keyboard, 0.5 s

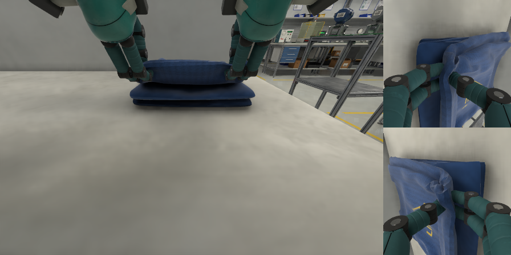R 85 41 297, 1 74 67, 1 67 -74, 2, tips 0 -9 143, 12 11 145, -12 11 145. L -95 43 291, 1 75 67, -1 -67 75, 1, tips 0 8 142, 12 -10 145, -12 -10 145. Base. Head 0 32. Camera 929, 0 53 85, 100 0 0

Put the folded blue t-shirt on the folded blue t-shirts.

R> d3 f11 s6 k3 x2 L> a2 f11 s5 k3 x1
